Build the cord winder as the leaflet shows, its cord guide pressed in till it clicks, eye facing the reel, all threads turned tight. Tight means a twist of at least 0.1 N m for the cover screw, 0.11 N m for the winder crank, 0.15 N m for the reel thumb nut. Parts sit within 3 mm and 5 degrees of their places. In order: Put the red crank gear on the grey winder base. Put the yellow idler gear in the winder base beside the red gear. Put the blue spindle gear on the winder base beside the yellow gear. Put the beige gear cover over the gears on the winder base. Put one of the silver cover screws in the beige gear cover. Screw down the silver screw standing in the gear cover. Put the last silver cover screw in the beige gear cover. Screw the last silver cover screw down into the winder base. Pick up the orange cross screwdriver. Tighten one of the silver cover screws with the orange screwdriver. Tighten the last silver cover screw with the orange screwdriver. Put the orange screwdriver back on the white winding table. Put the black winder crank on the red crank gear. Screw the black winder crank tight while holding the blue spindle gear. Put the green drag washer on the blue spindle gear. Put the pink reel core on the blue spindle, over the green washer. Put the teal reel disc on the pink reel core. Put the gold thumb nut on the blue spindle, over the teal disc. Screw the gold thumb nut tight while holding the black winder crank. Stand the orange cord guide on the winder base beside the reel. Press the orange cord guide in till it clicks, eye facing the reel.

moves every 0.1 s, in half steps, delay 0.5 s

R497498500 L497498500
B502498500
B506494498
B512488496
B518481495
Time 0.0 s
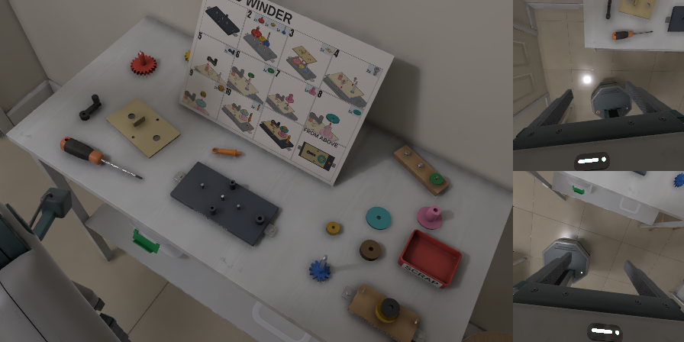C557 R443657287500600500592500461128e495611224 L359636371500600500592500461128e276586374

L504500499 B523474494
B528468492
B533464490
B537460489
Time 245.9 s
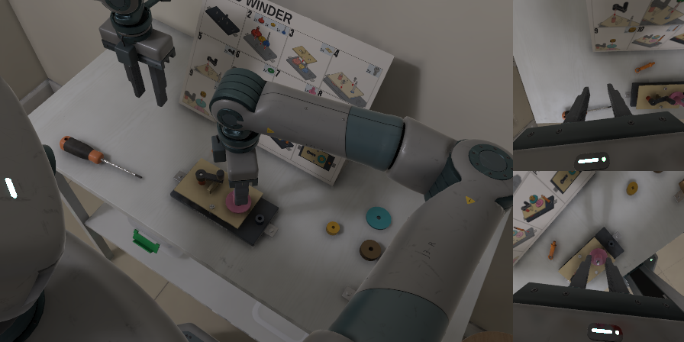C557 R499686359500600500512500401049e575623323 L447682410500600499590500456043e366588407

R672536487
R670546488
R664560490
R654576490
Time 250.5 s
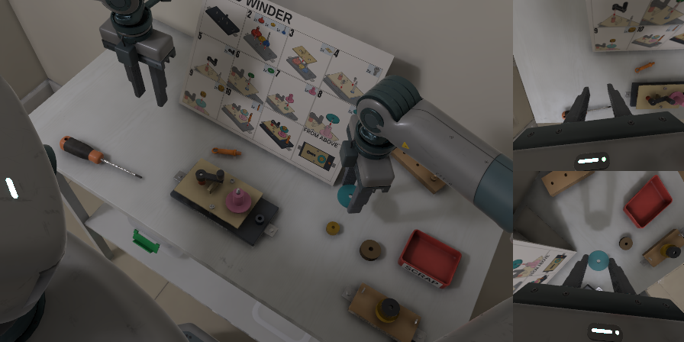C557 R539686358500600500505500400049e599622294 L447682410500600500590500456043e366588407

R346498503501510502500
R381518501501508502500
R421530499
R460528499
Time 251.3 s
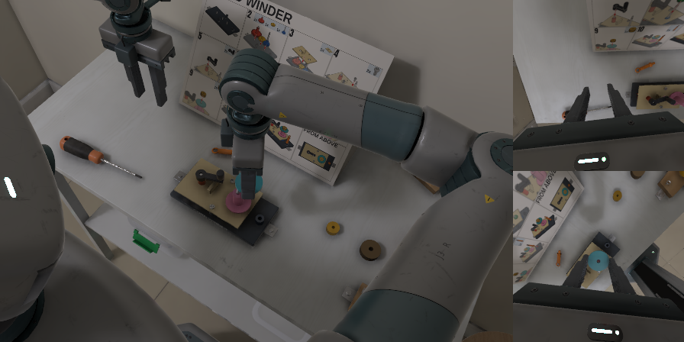C557 R496683359501600500496500400049e573621325 L447682410500600499590500456043e366588407

hold
hold
R500506497
R499514498
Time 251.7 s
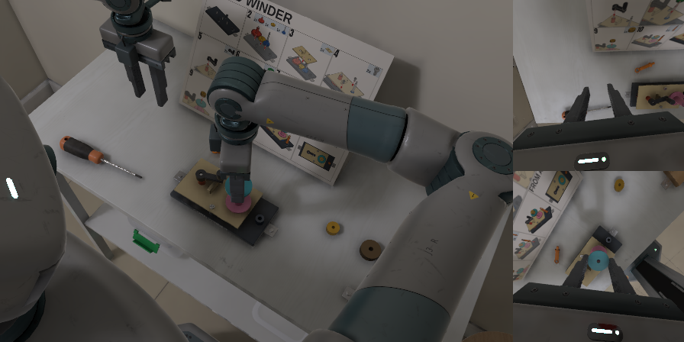C557 R494685359500600500495500400049e572623326 L447682410500600500590500456043e366588407

R499522498
R499524498
R500524497
R500522497
hold
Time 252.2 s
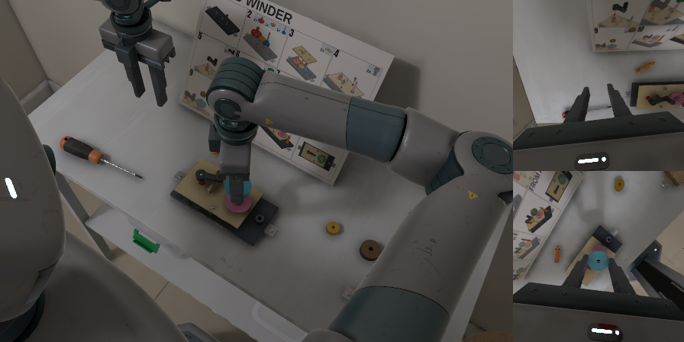C557 R494686359500600500496500400049e572623326 L447682410500600499590500456043e366588407

R500508497
hold
R500500497
hold
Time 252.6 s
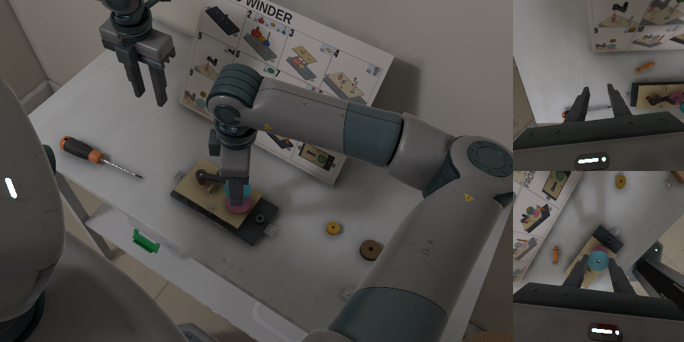C557 R493690359500600500496500400049e571626326 L447682410500600499590500456043e366588407

hold
R500500497500500500513
hold
hold
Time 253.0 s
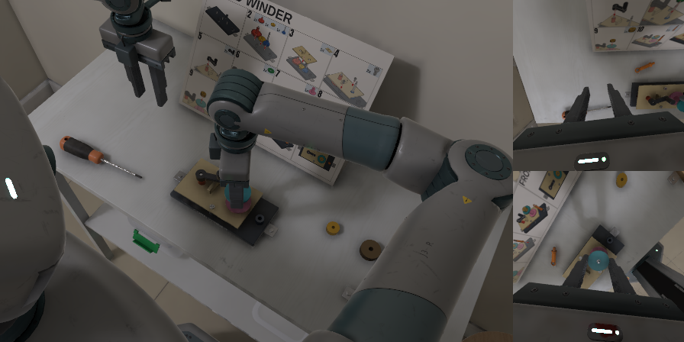C557 R494691359500600500496500400049e571627326 L447682410500600499590500456043e366588407

hold
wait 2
R502484496500498500494
R505462497500496500500
R530448491500474500497
